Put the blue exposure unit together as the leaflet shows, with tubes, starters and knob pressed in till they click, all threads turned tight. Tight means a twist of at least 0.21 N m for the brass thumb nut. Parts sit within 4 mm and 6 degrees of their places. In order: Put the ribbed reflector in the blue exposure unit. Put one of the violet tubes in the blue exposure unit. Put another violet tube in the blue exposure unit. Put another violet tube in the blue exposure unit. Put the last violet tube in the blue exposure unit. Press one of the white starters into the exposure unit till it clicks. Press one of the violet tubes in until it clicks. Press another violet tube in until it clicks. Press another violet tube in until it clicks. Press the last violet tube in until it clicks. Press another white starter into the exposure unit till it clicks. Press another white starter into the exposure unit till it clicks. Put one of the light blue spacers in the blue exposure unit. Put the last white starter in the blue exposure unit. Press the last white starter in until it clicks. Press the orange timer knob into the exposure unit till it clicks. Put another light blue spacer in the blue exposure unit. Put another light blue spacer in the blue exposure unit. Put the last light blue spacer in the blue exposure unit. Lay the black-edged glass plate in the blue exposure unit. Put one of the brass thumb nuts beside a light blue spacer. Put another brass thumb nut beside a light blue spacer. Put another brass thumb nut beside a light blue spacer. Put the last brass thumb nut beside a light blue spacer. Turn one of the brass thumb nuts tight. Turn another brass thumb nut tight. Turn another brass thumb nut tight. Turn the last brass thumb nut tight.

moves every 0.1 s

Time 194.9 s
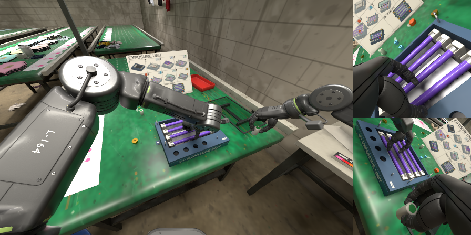C542 R577586331500600500421500561014t512525604i520552605m505551605r492536547l482535543e627553253 L517603341501600499538499408040t512487605i520441605m507428606r492466556l482467550e456530309 E500542

Lm499512499
Lm499507500
Lt500501500i500502500m500501500
L500501499t500497500i500505500m500505500
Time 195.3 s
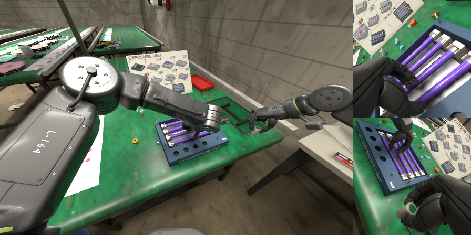C542 R577586331500600500421500561014t512526604i520552605m505552605r492536547l482535543e627553253 L517603342500600500538500407028t513481604i520441605m505440605r492466556l482467550e456530308 E500542

L500504499i500505500m500505500
Lt500496500i500505500
L499502499t500496500i500505500m500505500
Lt500496500i500505500m500505500
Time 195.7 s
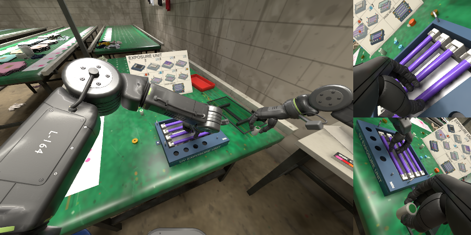C542 R577586331500600500421500561014t512526604i520552605m505552605r492536547l482535543e627553253 L517605342500600500538500407019t513478604i520447605m505445605r492466556l482467550e456531309 E500542

Lt500496500i500505500m500505500
Lt500496500i500504500m500505500
Lt500496500m500504500
Lt500496500
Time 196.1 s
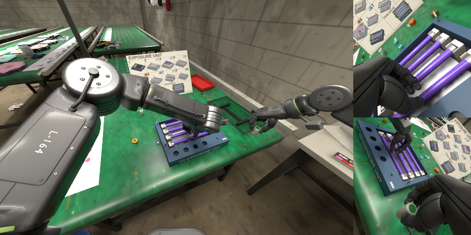C542 R577586331500600500421500561014t512526604i520552605m505552605r492536547l482535543e627553253 L517605341500600500538500407009t513473604i520453606m505451606r492466556l482467550e456531309 E500542

L499500499t500496500
L499504499t500498499i499502499m500502499r500500499
L499509499t501487496i498507498m500507497r500500498l500500498
L499513499t500499500i500500499m500501500r500500499l500500499
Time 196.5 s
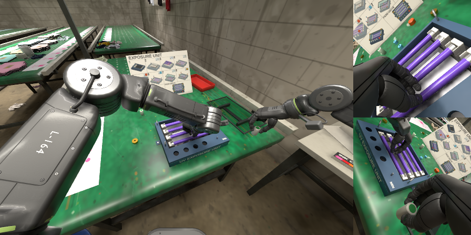C542 R577586331500600500421500561014t512526604i520552605m505552605r492536547l482535543e627553253 L517606341500600500538500407001t513468603i519455605m505454605r492466555l482467550e456532309 E500542

Rt502515496 L499515499t501490497i499504498m500504498r500500499e501515504
L499514499t499503502i501497501m500496502r500500501
L499515498t499504501i501497501m500496502
L499516499t500497499i501500500m500500501r500499500
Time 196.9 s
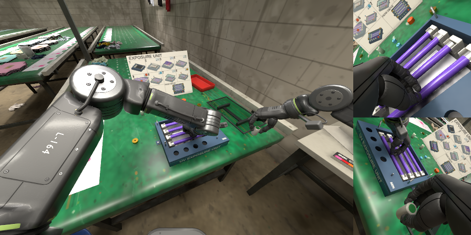C542 R577586332500600500421500561014t513526605i520552605m505551605r492536547l482535543e627553254 L517608342500600501538501407000t513467604i520455605m505456602r492466555l482467549e457535311 E500542

Li500501499r500500498l501500499
L499507498
L499497498r500500498l500500498e501494498
L499491498e501490497
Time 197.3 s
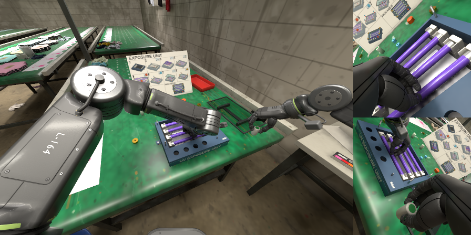C542 R577586332500600500421500561014t513526605i520552605m505551605r492536547l482535543e627553254 L517608342500600500538500407000t513468604i520455604m505456602r492466553l482467548e457534310 E500542

L499487498e500487496
R499498498501500500500 L499487498t500496499
Lt500496499i499502500m500501500
Lt500504502i500498502m500497502r500500502l500500501
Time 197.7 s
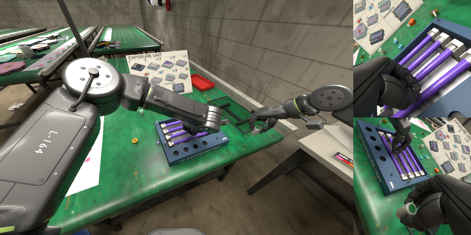C542 R577585332500600500421500561014t513526605i520552605m505551605r492536547l482535543e627553253 L517605342500600500538500407000t513464603i520455604m505456604r492466553l482467547e456531309 E500542

hold
R499499499
Lr500500502l501500501
L495499508r500500501l501500501
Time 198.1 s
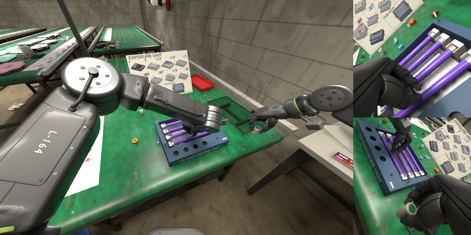C542 R577585331500600500421500561014t513526605i520552605m505551605r492536547l482535543e627553252 L517604342500600500538500407002t513468605i520453606m505453605r492466555l482467549e456531309 E500542

R499499499 L488500526
L486503532l500500501e493506503
L489508524
L494512510
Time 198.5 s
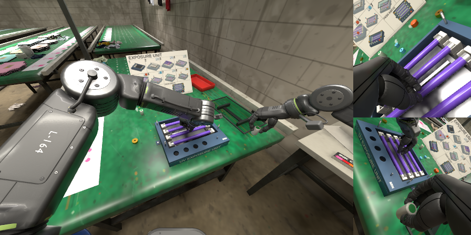C542 R577586331500600500421500561014t513526605i520552605m505551605r492536547l482535543e627553252 L514606350500600499538499408003t513468605i520453606m505453606r492466555l482467550e454532309 E500542

L498514502
L499514499e501515504
L499514499e501513503
L499515499i500500499e502513503
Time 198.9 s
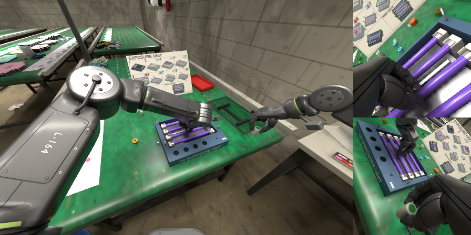C542 R577585332500600501421500561014t513526605i520552605m505551605r492536547l482535543e627553253 L513609352500600501538500407004t513469605i520453606m505452606r492466555l482467550e454535311 E500542

hold
L499508499t500499500m500502499
L499499499e502495498
L499491499e502490497
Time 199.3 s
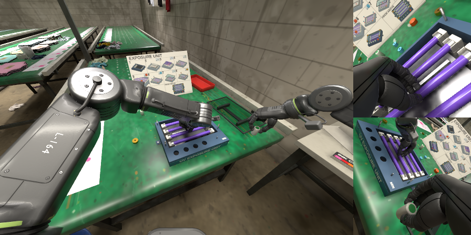C542 R577586332500600500421500561014t513526605i520552605m505551605r492536547l482535543e627553254 L513609352501600500538500407005t513469605i520452605m506451606r492466555l482467550e454535311 E500542

L499487499e501487496
L498486498e500490497
hold
L499494498
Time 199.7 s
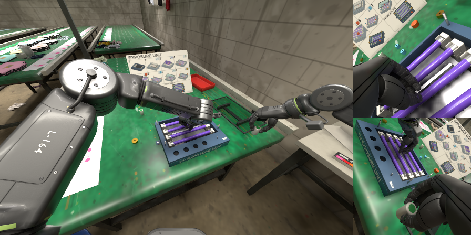C542 R577585331500600500421500561014t513526605i520552605m505551605r492536547l482535543e627552253 L513605351500600500538500407003t513468605i520453605m505453605r492466555l482467550e454531309 E500542

Lm500499500
hold
hold
L492500517e500500500
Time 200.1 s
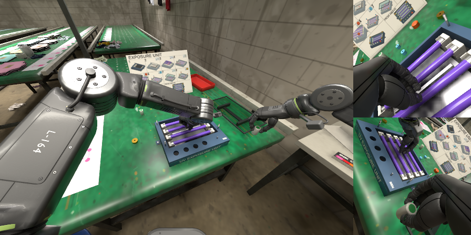C542 R577585331500600500421500561014t513526605i520552605m505551605r492536547l482535543e627552252 L513604351500600500538500407003t513468605i520453605m505453605r492466555l482467550e454531309 E500542

L486501532e498504502
L486506531
L491511517
L496514505
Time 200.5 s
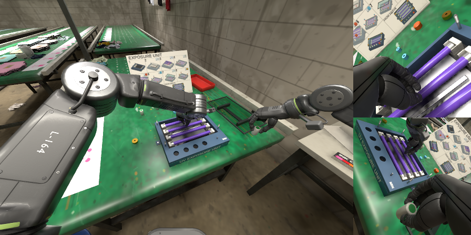C542 R577586331500600500421500561014t513526605i520552605m505551605r492536547l482535543e627553252 L510606360500600499538499407003t513468605i520453605m505452605r492466555l482467550e453533310 E500542

L499514500
Ri498493497m500493497 L500514499e506507501
L499514499m500501500e507504500
Rt500515495 L499514499m500502500
